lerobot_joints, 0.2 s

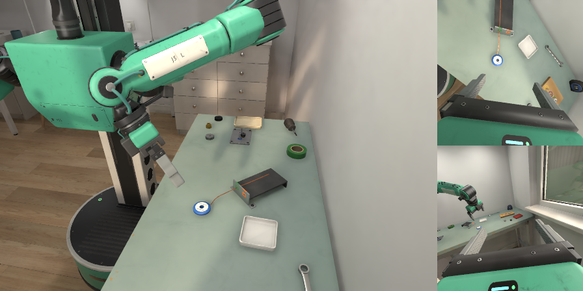R joints 43 41 -23 130 -97 47 -4, 514 -82 258, 40 92 -7, 92 -40 2, 110. L joints -24 120 30 128 93 -97 -2, 430 436 151, 1 48 -87, 79 54 31, 107. Torso joints 477. Camera 874 627 521, -82 -16 -54, -18 98 -1
{"right_j1.pos": 42.5, "right_j2.pos": 41.5, "right_j3.pos": -23.2, "right_j4.pos": 130.3, "right_j5.pos": -97.4, "right_j6.pos": 47.3, "right_j7.pos": -3.9, "right_grip.pos": 100, "left_j1.pos": -24.3, "left_j2.pos": 119.5, "left_j3.pos": 30.0, "left_j4.pos": 127.6, "left_j5.pos": 93.3, "left_j6.pos": -97.4, "left_j7.pos": -2.4, "left_grip.pos": 97, "t1.pos": 476.7}

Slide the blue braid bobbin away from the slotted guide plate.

{"right_j1.pos": 42.6, "right_j2.pos": 41.5, "right_j3.pos": -23.2, "right_j4.pos": 130.3, "right_j5.pos": -97.4, "right_j6.pos": 47.3, "right_j7.pos": -3.9, "right_grip.pos": 100, "left_j1.pos": -25.7, "left_j2.pos": 124.9, "left_j3.pos": 22.6, "left_j4.pos": 130.1, "left_j5.pos": 89.4, "left_j6.pos": -96.5, "left_j7.pos": -11.9, "left_grip.pos": 97, "t1.pos": 476.5}
